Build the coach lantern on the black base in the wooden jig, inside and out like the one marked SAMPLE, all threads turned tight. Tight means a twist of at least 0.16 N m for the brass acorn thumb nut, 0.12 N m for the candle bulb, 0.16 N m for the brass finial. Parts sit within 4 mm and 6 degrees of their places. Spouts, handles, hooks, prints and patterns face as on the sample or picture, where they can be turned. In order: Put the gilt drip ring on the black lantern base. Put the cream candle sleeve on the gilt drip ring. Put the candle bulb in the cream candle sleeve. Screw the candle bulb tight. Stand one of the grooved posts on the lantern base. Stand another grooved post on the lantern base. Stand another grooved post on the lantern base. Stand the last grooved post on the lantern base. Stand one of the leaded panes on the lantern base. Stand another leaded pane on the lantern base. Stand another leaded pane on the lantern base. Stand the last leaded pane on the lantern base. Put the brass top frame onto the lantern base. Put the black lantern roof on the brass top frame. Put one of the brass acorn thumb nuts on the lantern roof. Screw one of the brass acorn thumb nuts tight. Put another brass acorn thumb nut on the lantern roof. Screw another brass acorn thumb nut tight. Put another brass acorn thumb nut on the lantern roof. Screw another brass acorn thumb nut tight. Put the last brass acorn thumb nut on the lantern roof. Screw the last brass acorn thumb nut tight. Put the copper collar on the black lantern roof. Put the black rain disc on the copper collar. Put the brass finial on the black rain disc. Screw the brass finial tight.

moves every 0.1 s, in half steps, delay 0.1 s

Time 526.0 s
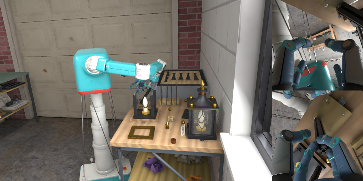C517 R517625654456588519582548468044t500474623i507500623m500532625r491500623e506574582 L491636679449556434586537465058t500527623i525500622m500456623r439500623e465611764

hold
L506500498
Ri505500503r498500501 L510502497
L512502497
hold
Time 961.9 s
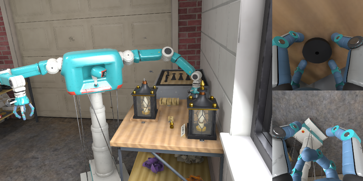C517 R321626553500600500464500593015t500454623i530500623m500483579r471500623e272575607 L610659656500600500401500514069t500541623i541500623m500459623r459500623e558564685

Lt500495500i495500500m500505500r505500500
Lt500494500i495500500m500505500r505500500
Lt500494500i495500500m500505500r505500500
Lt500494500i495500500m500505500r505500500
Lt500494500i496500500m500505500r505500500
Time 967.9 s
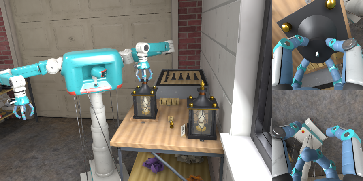C517 R321627553500600500464500593015t500454623i530500623m500483579r471500623e272575607 L507594606500600500401500488046t500529623i530500622m500469623r470500622e555548660

Lt500491497i487500496m501513496r512500496
Lt500499500i499500500m500501500r501500500
Lt500501500i501500500m500499500r499500500
Lt500503500i502500500m500498500r498500500
Lt500504500i503500500m500497500r497500500
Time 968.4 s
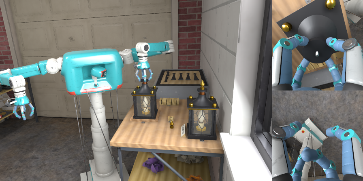C517 R321627553500600500464500593015t500454623i530500623m500483579r471500623e272575607 L507593606500600500401500488050t500530623i532500623m500467623r469500623e555548660

Lt500509500i508500500m500492500r492500500
Li507500500m500493500r492500500
Li505500500m500496500r495500500
hold
hold
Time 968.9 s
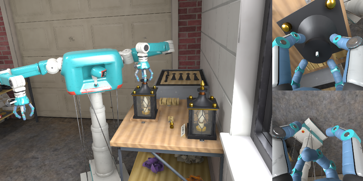C517 R321626553500600500464500593015t500454623i530500623m500483579r471500623e272575607 L507594606500600500401500488066t500539623i539500623m500460623r461500623e555548660

L501490502
L501476502
L500460500500498500500
L501450498500496500500
L507452489500492500500
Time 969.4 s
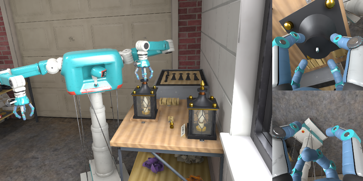C517 R321626553500600500464500593015t500454623i530500623m500483579r471500623e272575607 L507589607500600500401500487066t500540623i539500623m500460623r461500623e555546660

L516464478500488500500
L526484467500486500500
L535506456500486500500
L544524445500486500500
L553536434500486500500e498520473
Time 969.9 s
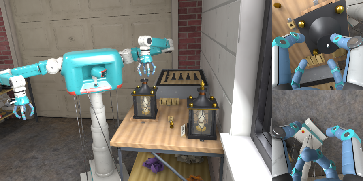C517 R321626553500600500464501593015t500454623i530500623m500483579r471500623e272575607 L513583599500600500403500477066t500540623i539500623m500460623r461500623e554546657

L557542426500486500500e496522468
L557540426499484498500e492522461
L552540432499484498500
L548538437499486498500
L544538445498486501500
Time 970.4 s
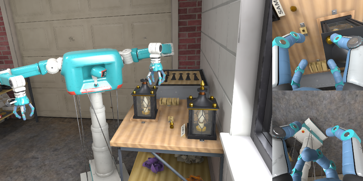C517 R322627553500600500464501593015t500454623i530500623m500483579r471500623e272575607 L527594580500600500407500464066t500540623i539500623m500460623r461500623e553552647

L539542450498486501500
L535544456499486498500
L531548459499486498500
L528552462499486498500
L527554467500486500500
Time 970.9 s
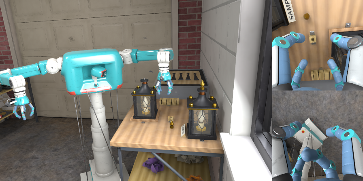C517 R321627553500600500464501593015t500454623i530500623m500483579r471500623e272575607 L537606566500600500413500452066t500540623i539500623m500460623r461500623e549558638

L523558472498486501500
L520562475498486499500
L517564480499484498500
L514566483500484500500
L510572486500486500500
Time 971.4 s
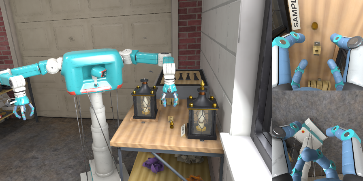C517 R322626553500600500464500593015t500454623i530500623m500483579r471500623e272575607 L544623559500600500420500440066t500540623i539500623m500460623r461500623e546567631

L507574489498486499500
L505564494498488499500
L504546499500490500500
L501528502500492500500
hold
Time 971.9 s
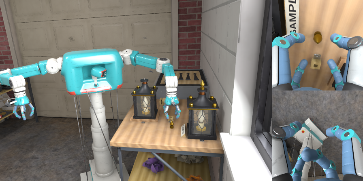C517 R322626553500600500464500593015t500454623i530500623m500483579r471500623e272575607 L546641556500600500428500431066t500540623i539500623m500460623r461500623e542576628

L499500502
hold
hold
L498512501t500491500i492500500m500508500r508500500
L498526499t500488500i488500500m500512500r511500500
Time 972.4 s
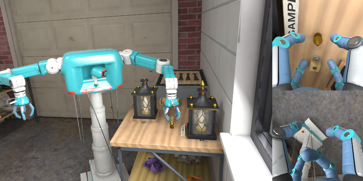C517 R321627553500600500464500593015t500454623i530500623m500483579r471500623e272575607 L546643556500600500429500430066t500540623i539500623m500460623r461500623e542576628

L498540499t500489500m500512500r511500500
L500546500t500494498i492500498m500509498r508500498
L501546502t500497500i498500500m500502500r502500500
L501540502t500495499i494500499m500506499r506500499
L498528501t500488496i484500494m500516494r516500495
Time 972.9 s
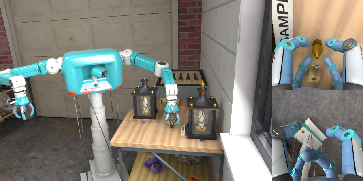C517 R322627553500600500464500593015t500454623i530500623m500483579r471500623e272575607 L545653556500600500429500429041t500527622i527500622m500473622r473500622e539582626

L498518501t500498500i497500500m500503500r503500500
Lt500504502i504500502m500496502r496500502
Lt500507503
Lt500504501
L501498502
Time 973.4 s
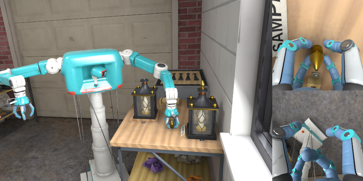C517 R322627553500600500464500593015t500454623i530500623m500483579r471500623e272575607 L545658556500600500429500430036t500525623i524500623m500476623r475500623e538584625

Lt500495500i496500500m500504500r504500500
Li495500500m500505500r505500500
Lt500495500i495500500m500505500r505500500
Lt500495500i495500500m500505500r505500500
Lt500495500i495500500m500505500r505500500
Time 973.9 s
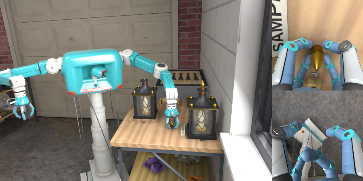C517 R322627553500600500464500593015t500454623i530500623m500483579r471500623e272575607 L545658556500600500429500430029t500521623i522500623m500478623r478500623e538585625

Lt500495500i495500500m500505500r505500500
Lt500495500i495500500m500506500r505500500
Lt500495500i495500500m500506500r505500500
Lt500499500i494500500m500501500r505500500
Lt500495497i493500497m500508496r507500497
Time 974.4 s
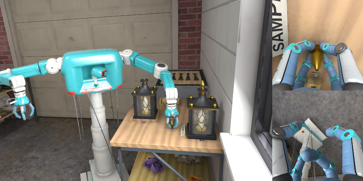C517 R321627553500600500464500593015t500454623i530500623m500483579r471500623e272575607 L545658556500600500429500430019t500515624i516500624m500483624r483500624e538585625

Lt500486492i481500489m500520488r519500489
Lt500479486i472500479m500530479r529500479
L498494501t500478486i470500478m500531478r530500478
L498476501i471500479r529500479
L500454500
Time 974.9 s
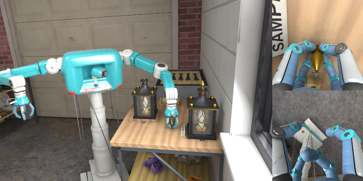C517 R322627553500600500464500593015t500454623i530500623m500483579r471500623e272575607 L545658556500600500429500430015t500513622i514500623m500485623r486500623e538585625

L501428502
L501406502
L500390500
L498386501
L498386501
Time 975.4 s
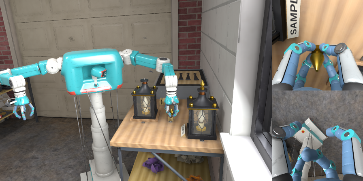C517 R322626553500600500464500593015t500454623i530500623m500483579r471500623e272575606 L545636556500600500429500430015t500513622i514500623m500485623r486500623e542574628

L501388502
L499398502
L497410505
L492424509500498500500
L490438514500492500500
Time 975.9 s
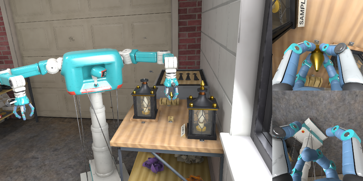C517 R322627553500600500464500593015t500454623i530500623m500483579r471500623e272575606 L545609556500600500429500430015t500513622i514500623m500485623r486500623e544561629

L487450519500480500500
L484456522500470500500
L481462527500464500500
L478466530500462500500
L474472533500460500500
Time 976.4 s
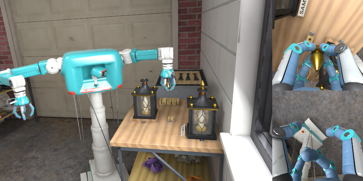C517 R322627553500600500464500593015t500454623i530500623m500483579r471500623e272575606 L541598562500600500448500415015t500513622i514500623m500485623r486500623e547555633

L473476535501462502500
L472482538501462502500
L472486540500460500500
L472486538500460500500
L470486538500462500500
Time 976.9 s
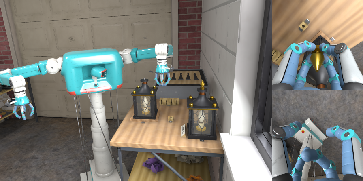C517 R322627553500600500464500593015t500454623i530500623m500483579r471500623e272575606 L534593571500600500481500402015t500513622i514500623m500485623r486500623e550553640

L470488538500462500500
L470488540500462500500
L472488538500462500500
L472486538500460500500
L470486538501460502500
